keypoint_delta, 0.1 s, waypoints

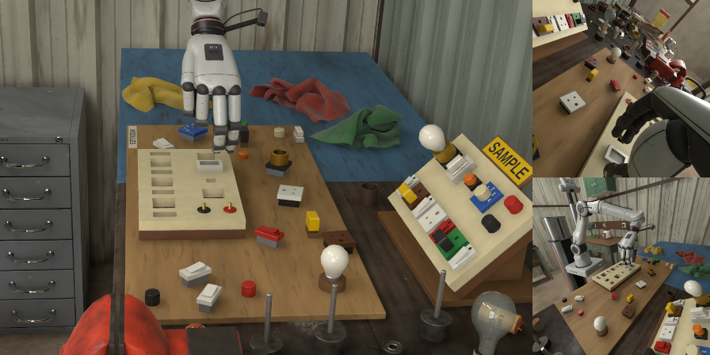R -50 639 1597, 0 100 0, 18 0 -98, 44, tips 21 33 177, 34 97 178, 9 99 178, -14 57 92, -30 55 83. Base. Camera 755, 2 41 91, 100 -6 0

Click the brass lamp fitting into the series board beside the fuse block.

R518493513497501508506501490t500496500i499506500m500505500r500500500l500500501 B500500500
